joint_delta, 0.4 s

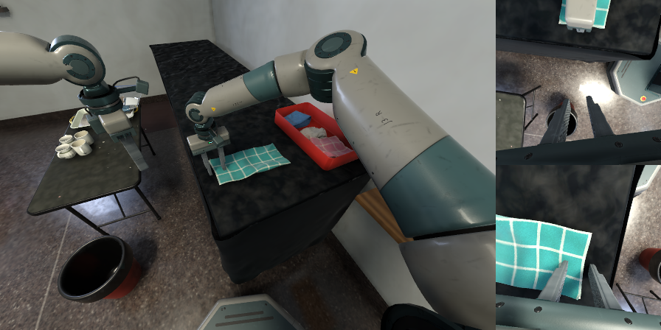R joints 105 0 -118 82 -72 68 55, 614 67 15, 2 -5 -100, -34 94 -5, 43. L joints 125 48 -118 116 109 -79 5, 528 265 162, 0 0 -100, -82 -57 0, 34. Torso joints 547. Base. Head -6 46. Camera 136 -6 523, 69 -7 -72, -10 -100 0

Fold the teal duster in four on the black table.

R495499498497497497500494 L499500500499500500499500 B500500500
